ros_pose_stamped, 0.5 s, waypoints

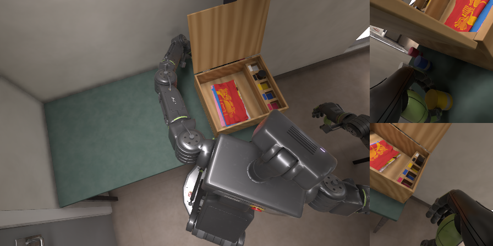R 391 -249 213, 0 0 -100, 86 51 0, 38, tips 8 6 124, 21 62 125, 4 57 125, -12 58 122, -28 59 109. L 610 361 52, 20 6 -98, -28 96 0, 34, tips 15 -21 124, 23 -71 125, 6 -70 125, -10 -42 56, -22 -42 51. Base. Camera -123 153 1194, 30 14 -95, 33 -94 -3
right_pose: {position: {x: 0.3914, y: -0.2487, z: 0.2134}, orientation: {x: -0.496, y: -0.868, z: 0.002, w: 0.000}}
right_gripper: {position: 0.0379}
right_thumb: {thumb_x: 0.0083, thumb_y: 0.0065, thumb_z: 0.1236}
right_index: {index_x: 0.0209, index_y: 0.0619, index_z: 0.1252}
right_middle: {middle_x: 0.0041, middle_y: 0.0567, middle_z: 0.1251}
right_ring: {ring_x: -0.0123, ring_y: 0.0576, ring_z: 0.1217}
right_little: {little_x: -0.0281, little_y: 0.0592, little_z: 0.1095}
left_pose: {position: {x: 0.6101, y: 0.3610, z: 0.0516}, orientation: {x: -0.142, y: 0.984, z: 0.017, w: 0.103}}
left_gripper: {position: 0.0341}
left_thumb: {thumb_x: 0.0150, thumb_y: -0.0212, thumb_z: 0.1243}
left_index: {index_x: 0.0234, index_y: -0.0705, index_z: 0.1254}
left_middle: {middle_x: 0.0064, middle_y: -0.0702, middle_z: 0.1254}
left_ring: {ring_x: -0.0100, ring_y: -0.0417, ring_z: 0.0562}
left_little: {little_x: -0.0219, little_y: -0.0417, little_z: 0.0509}
base: {forward: 0.0000, left: 0.0000, turn_left: 0.000}

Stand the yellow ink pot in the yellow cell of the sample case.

right_pose: {position: {x: 0.3915, y: -0.2488, z: 0.2134}, orientation: {x: -0.496, y: -0.868, z: 0.002, w: 0.000}}
right_thumb: {thumb_x: 0.0085, thumb_y: 0.0066, thumb_z: 0.1236}
right_index: {index_x: 0.0209, index_y: 0.0621, index_z: 0.1253}
right_middle: {middle_x: 0.0038, middle_y: 0.0565, middle_z: 0.1250}
right_ring: {ring_x: -0.0123, ring_y: 0.0579, ring_z: 0.1218}
right_little: {little_x: -0.0280, little_y: 0.0592, little_z: 0.1095}
left_pose: {position: {x: 0.5778, y: 0.3925, z: 0.0778}, orientation: {x: -0.146, y: 0.984, z: 0.016, w: 0.098}}
left_gripper: {position: 0.0195}
left_thumb: {thumb_x: 0.0162, thumb_y: -0.0364, thumb_z: 0.1213}
left_index: {index_x: 0.0224, index_y: -0.0633, index_z: 0.1240}
left_middle: {middle_x: 0.0061, middle_y: -0.0616, middle_z: 0.1225}
left_ring: {ring_x: -0.0100, ring_y: -0.0435, ring_z: 0.0553}
left_little: {little_x: -0.0212, little_y: -0.0408, little_z: 0.0514}
base: {forward: 0.0000, left: -0.0001, turn_left: 0.000}
